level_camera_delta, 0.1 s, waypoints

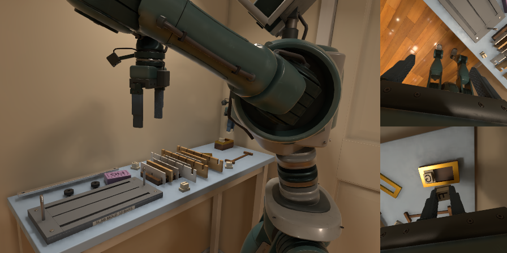R 233 302 1359, -11 99 0, 65 7 75, 23. L -94 114 602, 0 100 1, 25 0 97, 110. Base. Camera 414, 1 21 98, 100 -4 0

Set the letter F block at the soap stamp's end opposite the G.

R499500503499511500477 L500500500499500500500 B499500500
